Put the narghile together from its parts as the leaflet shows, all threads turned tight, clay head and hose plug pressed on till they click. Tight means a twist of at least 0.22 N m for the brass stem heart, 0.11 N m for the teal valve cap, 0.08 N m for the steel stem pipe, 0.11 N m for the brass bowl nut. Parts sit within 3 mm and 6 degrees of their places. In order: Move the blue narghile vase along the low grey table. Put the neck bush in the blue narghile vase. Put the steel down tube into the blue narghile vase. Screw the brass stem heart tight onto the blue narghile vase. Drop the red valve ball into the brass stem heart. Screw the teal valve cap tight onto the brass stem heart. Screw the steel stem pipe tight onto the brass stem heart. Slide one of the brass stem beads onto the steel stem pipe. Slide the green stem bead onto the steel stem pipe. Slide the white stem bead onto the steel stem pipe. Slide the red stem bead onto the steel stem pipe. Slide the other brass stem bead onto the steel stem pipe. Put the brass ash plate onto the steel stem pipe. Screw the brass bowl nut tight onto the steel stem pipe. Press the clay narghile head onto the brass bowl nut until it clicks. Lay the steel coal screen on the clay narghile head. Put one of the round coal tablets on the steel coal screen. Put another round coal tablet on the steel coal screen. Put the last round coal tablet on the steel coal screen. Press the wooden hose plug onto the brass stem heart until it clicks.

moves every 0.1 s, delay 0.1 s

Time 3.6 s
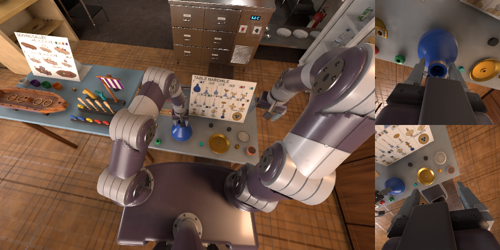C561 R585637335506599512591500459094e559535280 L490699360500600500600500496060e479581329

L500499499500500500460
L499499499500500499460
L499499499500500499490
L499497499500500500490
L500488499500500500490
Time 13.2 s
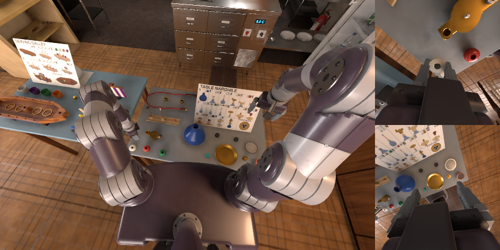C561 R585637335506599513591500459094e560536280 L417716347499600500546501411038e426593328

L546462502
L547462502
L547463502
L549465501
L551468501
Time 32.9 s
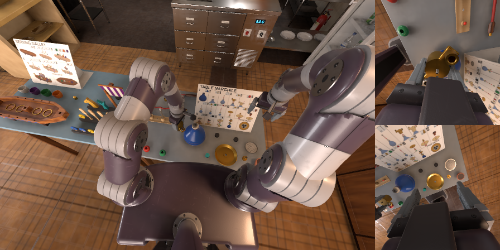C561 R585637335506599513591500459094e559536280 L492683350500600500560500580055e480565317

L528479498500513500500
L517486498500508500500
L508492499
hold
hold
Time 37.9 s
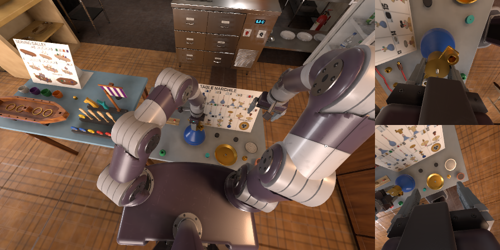C561 R585637335506599513591500459094e559536281 L513689353500600500457500410055e491575319

L499501499501557499500
L499501499501556499500
Re500501500 L499501499501556499500e502499503
L499501499501556499500
L499501499501552499500
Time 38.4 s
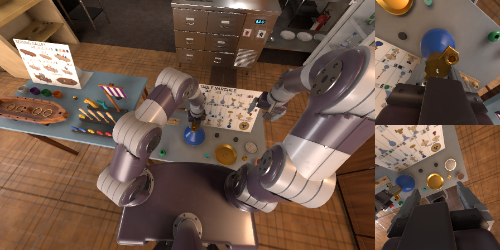C561 R585637335506599513591500459094e559536280 L512690353499600499400499505055e492575320

L499501499501532499500
hold
L499501499500502499500
hold
hold
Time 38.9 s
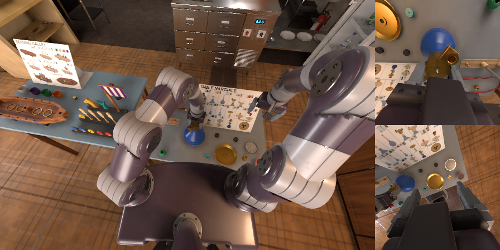C561 R585637335506599513591500459094e559536280 L512690353500600500406500534055e492575320

L499502499500500499520
hold
hold
hold
L499496499
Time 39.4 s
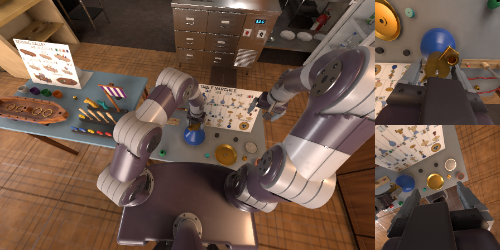C561 R585637335506599513591500459094e559536280 L512690353500600500406500534075e492576320

L499486499
L499475499500496500500
L500472499500477500500
L500477499499456500500
L499486500499447500500
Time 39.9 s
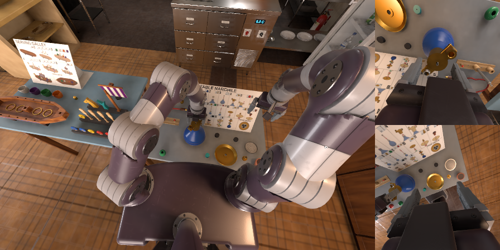C561 R585637335506599513591500459094e559536280 L513681353500600500401500510075e490569317

L499495500499445500500
L499499500500445500500
L499500499500445500500
L499499498499445500500
L499499499499445500500
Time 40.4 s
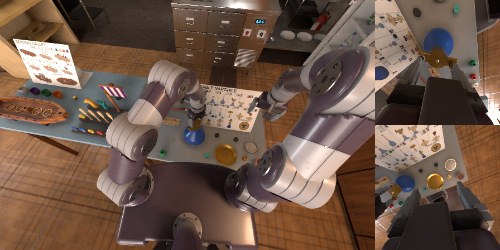C561 R585637335506599513591500459094e559536280 L512679353500600500441500419075e489567316

L499499500500445500500
L499500499500446500500
L499499499499445500500
L499499499499445500500
L499499499500446500500
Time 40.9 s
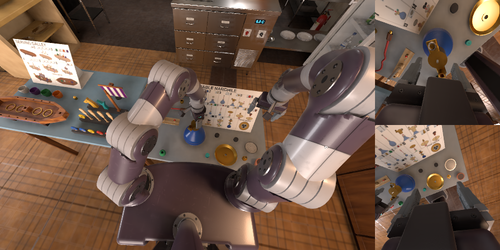C561 R585637335506599513591500459094e559536280 L512679353500600500550500413075e489567316

L500499499500446500500
L500499499499445500500
L499500499499445500500
L499499499500446500500
L499499499500445500500
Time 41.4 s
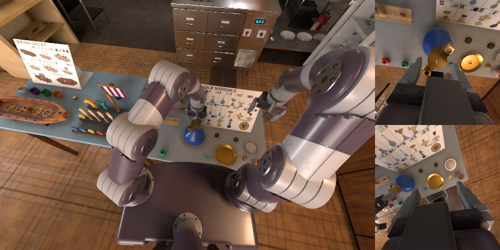C561 R585637335506599513591500459094e559536280 L512679353500600500599500488075e489568316

L499499499500444499500
L499499499500445499500
L499499499500446500500
L499500499500446500500
L499500499500445500500
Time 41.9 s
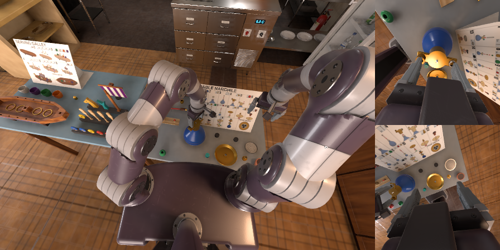C561 R585637335506599513591500459094e559536280 L512679353500600500560500580075e489567316

L499499499500445500500
L499499499500445500500
L499499499500445500500
L499499499500445499500
L499499499500448499500
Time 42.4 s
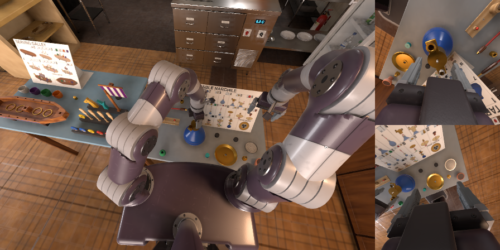C561 R585637335506599513591500459094e559536280 L512679353500600500461500592075e489567316

L499499499500468500500
hold
L500499499500499500500
hold
L499501499
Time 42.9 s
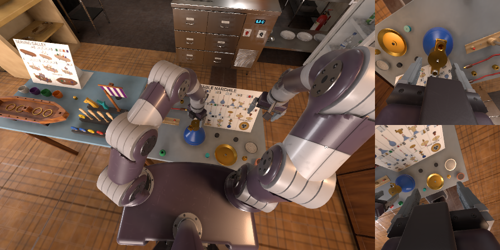C561 R585637335506599513591500459094e559536280 L513679353500600500429500570075e489567316

L498511499
L498521499
L499524499
L499521499500500500460
L499512499500500500460
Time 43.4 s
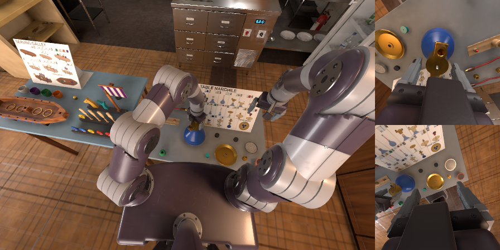C561 R585637335506599513591500459094e559536280 L512688353500600499429500570067e491575319

L499504499501500500460
L499501499501500500490
L499501499500504500490
L499501499500523500490
L499502499501544500500
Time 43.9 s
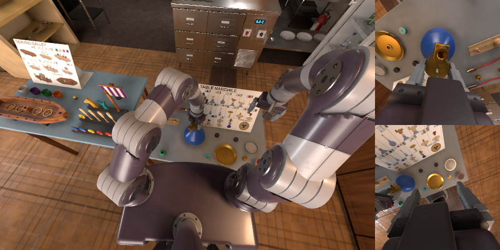C561 R585637336506599513591500459094e559536280 L513689353500600500434500575055e492575319

L499502499501553500500
L499503499501555500500
L499503499501555500500
L499503499501556500500
L499503499501555500500
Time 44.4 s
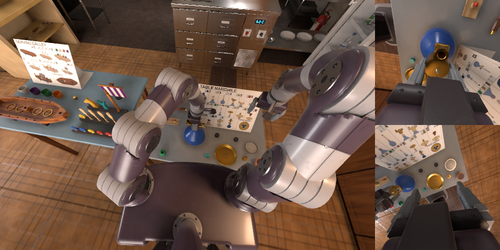C561 R585637336506599513591500459094e559536281 L513689353500600499537501593055e492575320

L499503499501556500500
L499503499501556499500
L499503499501555499500
L499503499501555499500
L499503499501555499500
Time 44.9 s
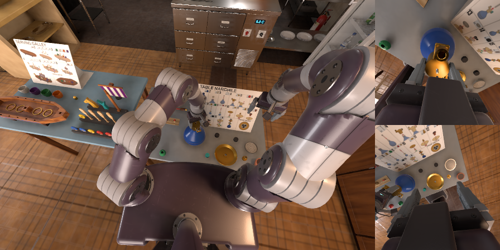C561 R585637336506599513591500459094e559536281 L512689353500600500597500524055e491576319

L499502499501555499500
L499502499500556500500
L499502499500555500500
L499502499500555500500
L499502499500556500500
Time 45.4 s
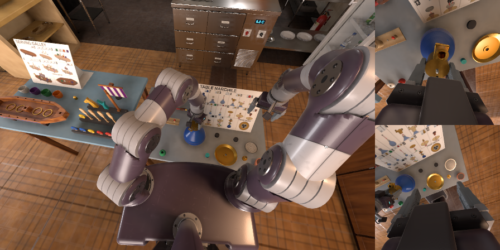C561 R585637336506599513591500459094e559536281 L513690353500600500570500429055e491576319

L499502499501555500500
L499502499501555499500
L499502499501555500500
L499502499501555500500
L499502499501555500500
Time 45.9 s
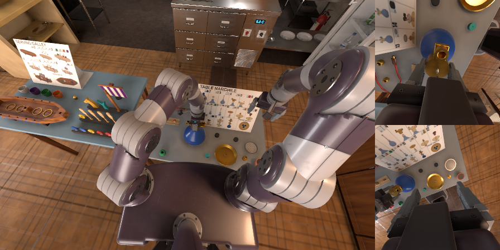C561 R585637336506599513591500459094e559536281 L513690353500600499473500404055e491576319

L499502499501556500500
L499502499501556500500
L499502499501555499500
L499502499501555499500
Re500501500 L499502499501556499500e502499503
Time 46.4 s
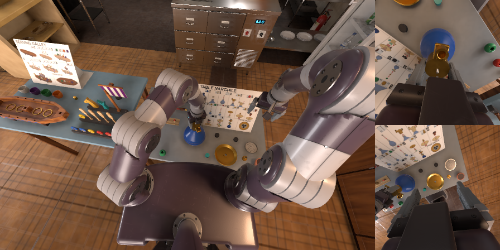C561 R585637336506599513591500459094e559536281 L512690353499600499403499475055e491576319

L499502499501552499500
L499502499501532499500
hold
L499502499500502499500
hold
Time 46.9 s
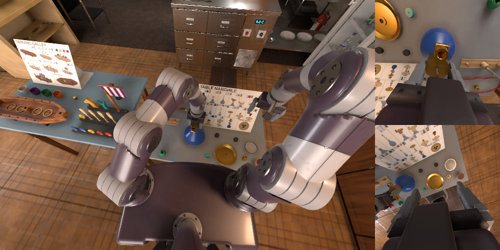C561 R585637336506599513591500459094e559537280 L512690353499600500406499534055e492576320

hold
L499502499500500499520
hold
hold
hold
L499496499
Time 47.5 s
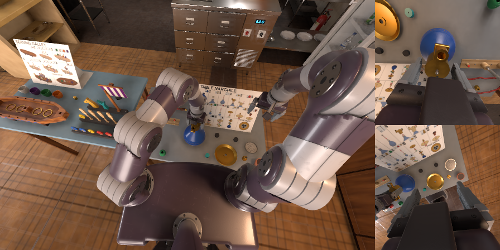C561 R585637335506599513591500459094e559537280 L512691353500600500406500534075e492576320

L499486499
L500475499500497500500
L500472499500477500500
L499476499499456500500
L499486500499447500500
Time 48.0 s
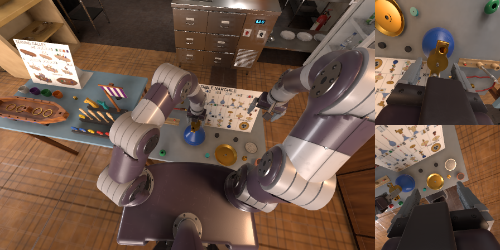C561 R585637335506599513591500459094e559537280 L513682353500600500402500520075e490570317

L499496499499446500500
L500499499500446500500
L500499499500446500500
L499499499499446500500
L499499499499445500500
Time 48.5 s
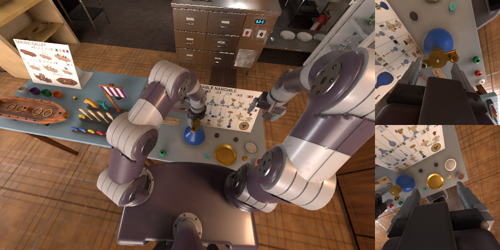C561 R585637335506599513591500459094e559537280 L513679353500600500432500427075e489567316

L499500499500444500500
L499500499500445500500
L499499499499446500500
L499499499499446500500
L499499499500445500500
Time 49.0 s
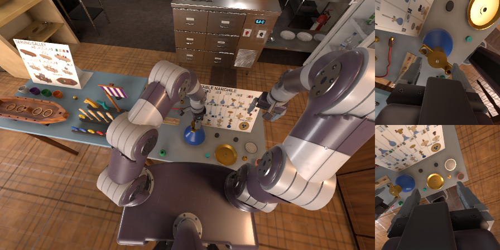C561 R585637335506599513591500459094e559537280 L513679353500600500529500404075e489568316

L499499499500445500500
L499499499499446500500
L499500499499446500500
L499499500500446500500
L499499499500446500500
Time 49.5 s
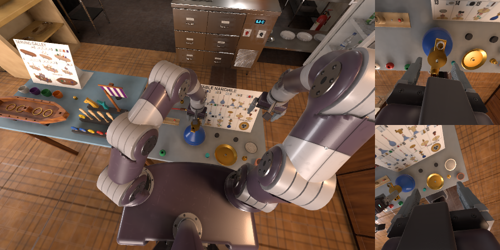C561 R585637335506599513591500459094e559537280 L513679353500600500597500477075e490568316

L499499499500445500500
L499499499500446500500
L500499499500445499500
L500499499500445499500
L499499499500446500500
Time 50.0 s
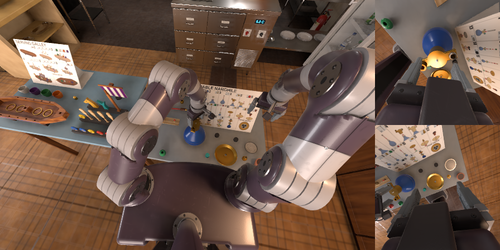C561 R585637335506599513591500459094e559537280 L513679353500600500569500573075e489568316

L499499499500446500500
L499500499500446500500
L499500499500445500500
L499499499500445500500
L499499499500450500500
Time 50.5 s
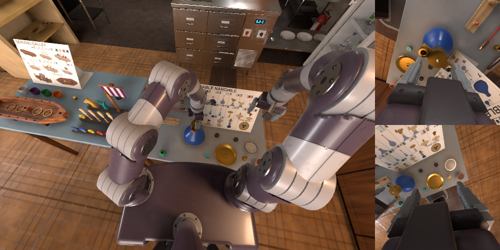C561 R585637335506599513591500459094e559537280 L513679353500600500472500596075e489568316

L499499499500469500500
hold
L499499500500499500500
hold
L499501499
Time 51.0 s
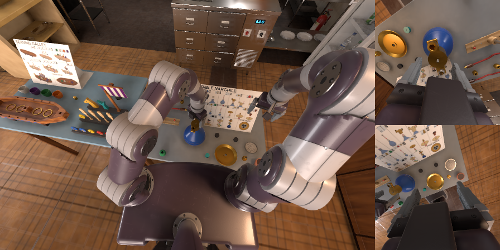C561 R585637335506599513591500459094e559537280 L513679353500600500430500572075e489568316

L499511499
L498521499
L498524500
L499521500500500499460
L499512499501500499460
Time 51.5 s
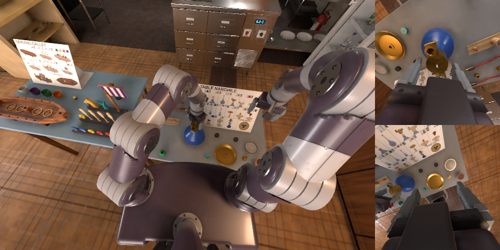C561 R585637335506599513591500459094e559537280 L512687353500600499431500572075e491573319

L499504498501500500460
L499500499501500500490
L498500499500504500490
L498501500500523500490
L499501499501543500500
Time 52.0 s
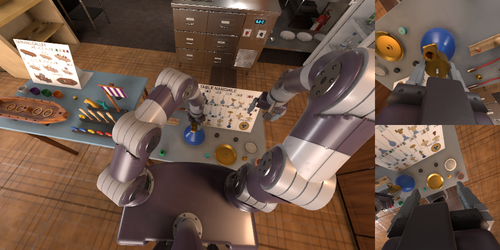C561 R585637335506599513591500459094e559537280 L512690353500600500436500577055e491576320

L499502499501552500500
L498503500501554500500
L498503500501555500500
L498503500501554500500
L498503500501555500500
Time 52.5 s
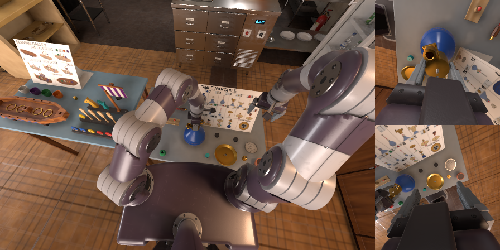C561 R585637336506599513591500459094e559537281 L512690353500600499518501598055e491576320

L498503500501555500500
L498503500501555500500
L499503500501554499500
L499503500501554499500
L499503500501554499500
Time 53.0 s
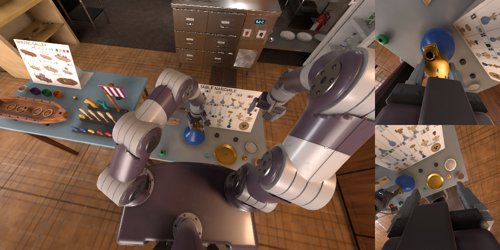C561 R585637336506599513591500459094e559537281 L512690353500600499594501535055e491576320

L499503500501555499500
L499503500501554499500
L499503500501554499500
L499503500501555499500
L499503500500555499500
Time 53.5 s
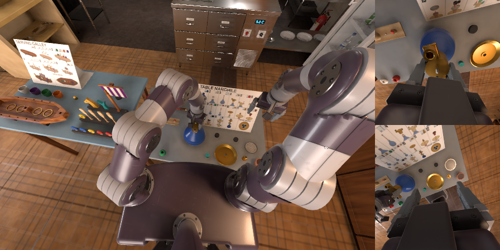C561 R585637336506599513591500459094e559537281 L512690353500600500572500430055e492576320

L499503500500555500500
L499503500501554500500
L499503500501555500500
L499503500501554500500
L499503500501554500500
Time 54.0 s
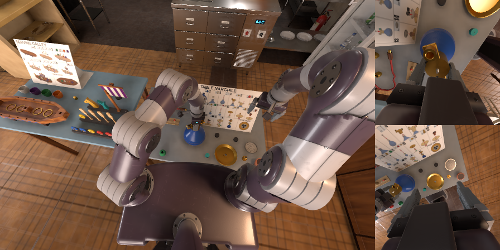C561 R585637336506599513591500459094e559537281 L512691353500600500486500401055e491577320

L499503500501555500500
L499503500501554500500
L499503500501555499500
L499503500501555499500
L499503500501554499500
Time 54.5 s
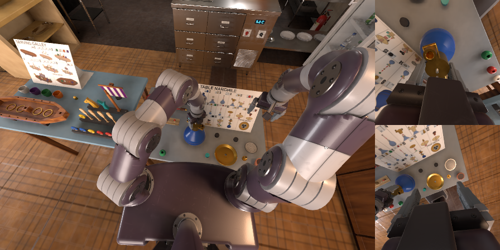C561 R585637336506599513591500459094e559537281 L512691353500600499408499461055e491577320

L499503500501551499500
L499503499501533499500
hold
L498502499500503500500
hold
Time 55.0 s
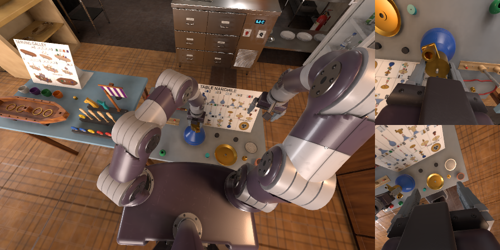C561 R585637336506599513591500459094e559537280 L513691353500600500404500526055e491577319

L498502499500502500520
hold
L499502499
hold
L500497499
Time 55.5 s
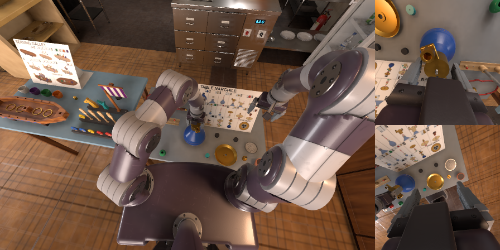C561 R585637335506599513591500459094e559537280 L512692353500600500404500528075e491577319

L499488499
L499478499
L498466500
L494459503500499500460
L481469514500494500460
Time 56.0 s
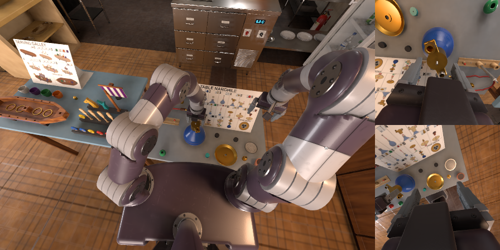C561 R585637335506599513591500459094e559537280 L512680353500600500404500528075e490571317

L467484526499488500460
L460495533499485500487
L458503534500485500500
L462515530500486501500
L465526527500485501500
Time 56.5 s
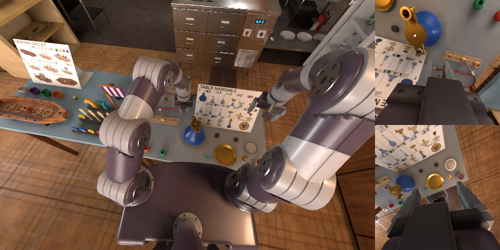C561 R585637335506599513591500459094e559537280 L494676368501600500400501505030e478568321

L470536523501483501500
L474542519501481500500
L478547516501480500500
L482548513501481501500
L486545510501484501500
